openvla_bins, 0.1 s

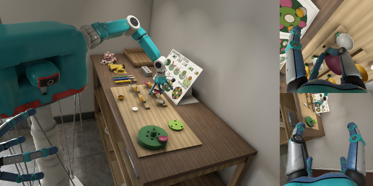R -231 114 442, 61 -12 78, 79 0 -61, 126, tips 0 -73 123, 72 0 123, 0 72 123, -72 0 123. L 144 -10 1376, 7 84 54, 28 51 -81, 9, tips 0 11 123, 81 0 119, 0 -11 123, -82 0 119. Base. Camera 769, 8 -86 -51

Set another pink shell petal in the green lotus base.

128 128 128 128 128 128 255 128 128 128 128 128 128 128 128 128 128 128 128 125 136 107 125 151 143 0 128 128 128 128 128 128 128 128 128 128 128 128 128 128 128
